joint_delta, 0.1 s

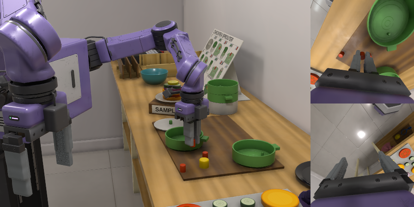R joints 150 0 -46 83 49 -91 -20, 468 -502 248, 0 0 -100, 0 100 0, 94. L joints 106 29 72 93 -48 -95 63, 517 88 71, 1 0 -100, 45 90 0, 15. Torso joints 674. Base. Camera 867 -954 543, -39 87 -31, 92 40 -3

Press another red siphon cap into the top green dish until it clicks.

R499500500502500503498500 L528618497564513462446485 T501 B500500500
